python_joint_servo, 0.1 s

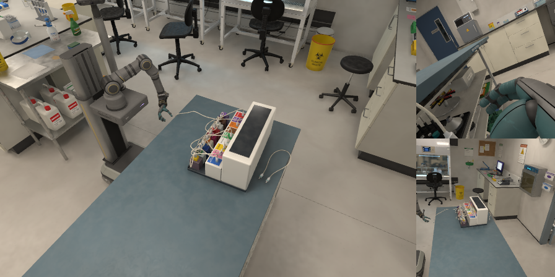R joints -62 64 -1 106 118 -79 70, 368 145 782, 92 -25 -31, -27 -96 0, 50, tips 12 8 105, 20 71 105, 6 71 105. Torso joints 525. Base. Camera 1277 -896 1977, -34 60 -72, 88 48 -1
arm.servo_j([-1.084, 1.123, -0.013, 1.850, 2.053, -1.387, 1.220])
arm.gripper.move(0.050)
arm.move_thumb(0.012, 0.008, 0.105)
arm.move_index(0.020, 0.071, 0.105)
arm.move_middle(0.006, 0.071, 0.105)
torso.move(0.525)
base.move(0.000, 0.000, 0.000)

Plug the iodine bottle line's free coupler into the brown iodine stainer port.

arm.servo_j([-1.057, 1.100, -0.008, 1.855, 2.046, -1.367, 1.161])
arm.move_thumb(0.013, 0.008, 0.104)
base.move(0.000, 0.000, -0.001)
